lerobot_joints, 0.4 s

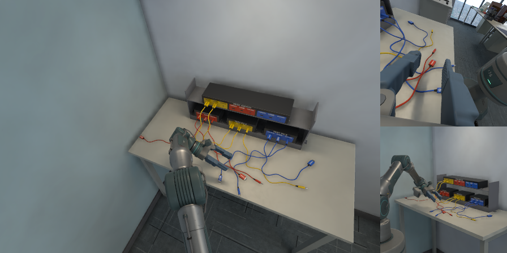R joints -33 54 72 -45 102 -40, 577 154 98, -9 -90 -43, -99 10 1, 49. Torso joints 26. Base. Camera 151 27 945, 54 34 -77, 38 -91 -13
{"j1.pos": -33.4, "j2.pos": 54.4, "j3.pos": 71.5, "j4.pos": -45.4, "j5.pos": 102.0, "j6.pos": -40.0, "grip.pos": 54, "t1.pos": 26.1, "forward.pos": 0.0, "left.pos": 0.0, "turn_left.pos": 0.0}

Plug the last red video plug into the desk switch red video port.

{"j1.pos": -31.2, "j2.pos": 60.0, "j3.pos": 70.0, "j4.pos": -47.5, "j5.pos": 102.6, "j6.pos": -37.0, "grip.pos": 58, "t1.pos": 26.1, "forward.pos": 0.0, "left.pos": -0.1, "turn_left.pos": 0.0}
